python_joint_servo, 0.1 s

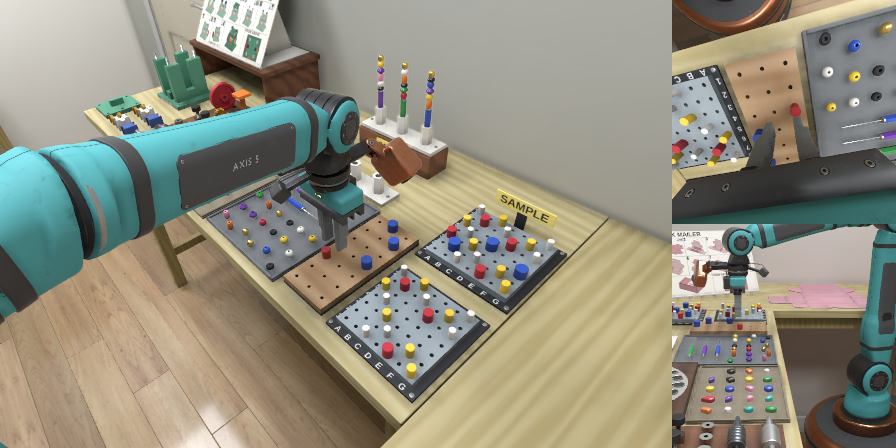R joints -21 -7 111 0 76 16, 542 178 55, 0 -1 -100, -8 100 -1, 26. Camera 232 -296 565, 42 64 -65, 80 -59 -6
arm.servo_j([-0.358, -0.129, 1.944, -0.008, 1.324, 0.276])
arm.gripper.move(0.026)

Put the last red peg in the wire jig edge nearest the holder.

arm.servo_j([-0.395, -0.126, 1.965, -0.001, 1.300, 0.312])
